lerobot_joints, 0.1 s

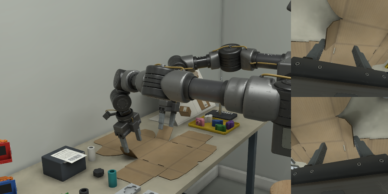R joints 94 6 -109 45 -66 27 -43, 678 -99 65, 1 28 -96, -3 -96 -28, 72. L joints 94 7 -112 41 -68 32 -52, 684 136 65, -1 -28 -96, -3 -96 28, 72. Torso joints 675. Base. Camera -123 1111 607, 58 -77 -27, -80 -60 -3
{"right_j1.pos": 93.6, "right_j2.pos": 5.7, "right_j3.pos": -109.5, "right_j4.pos": 45.4, "right_j5.pos": -66.3, "right_j6.pos": 27.3, "right_j7.pos": -43.0, "right_grip.pos": 66, "left_j1.pos": 93.6, "left_j2.pos": 7.2, "left_j3.pos": -111.8, "left_j4.pos": 41.4, "left_j5.pos": -67.7, "left_j6.pos": 31.5, "left_j7.pos": -51.7, "left_grip.pos": 66, "t1.pos": 674.8, "forward.pos": 0.0, "left.pos": 0.0, "turn_left.pos": 0.0}

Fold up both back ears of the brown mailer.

{"right_j1.pos": 93.0, "right_j2.pos": 8.2, "right_j3.pos": -105.4, "right_j4.pos": 47.5, "right_j5.pos": -64.3, "right_j6.pos": 28.3, "right_j7.pos": -42.4, "right_grip.pos": 36, "left_j1.pos": 93.2, "left_j2.pos": 10.1, "left_j3.pos": -107.1, "left_j4.pos": 44.1, "left_j5.pos": -66.1, "left_j6.pos": 32.1, "left_j7.pos": -51.1, "left_grip.pos": 36, "t1.pos": 674.6, "forward.pos": -0.1, "left.pos": 0.0, "turn_left.pos": 0.0}
